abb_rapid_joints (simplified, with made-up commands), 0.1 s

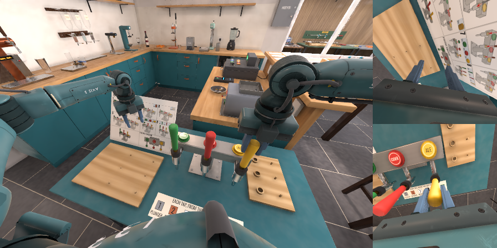R joints 116 39 -103 118 -71 84 -98, 371 -124 306, 1 -1 -100, -10 -99 0, 29. L joints 89 54 -91 81 -90 88 -105, 521 350 211, 0 0 -100, 75 -67 0, 54. Torso joints 455. Base. Head 11 40. Camera 110 17 593, 75 15 -64, 19 -98 0
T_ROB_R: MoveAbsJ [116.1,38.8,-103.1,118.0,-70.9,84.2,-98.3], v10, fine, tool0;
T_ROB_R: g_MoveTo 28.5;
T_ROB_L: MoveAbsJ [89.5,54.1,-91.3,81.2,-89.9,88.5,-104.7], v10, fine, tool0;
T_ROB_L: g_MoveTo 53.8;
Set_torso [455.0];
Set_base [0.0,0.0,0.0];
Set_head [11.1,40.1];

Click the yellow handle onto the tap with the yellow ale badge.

T_ROB_R: MoveAbsJ [114.0,38.7,-104.4,118.3,-73.0,82.5,-98.1], v100, fine, tool0;
T_ROB_R: g_MoveTo 0.1;
T_ROB_L: MoveAbsJ [89.4,53.7,-91.3,80.5,-89.8,88.6,-105.0], v30, fine, tool0;
Set_torso [453.8];
Set_base [0.1,0.0,0.0];
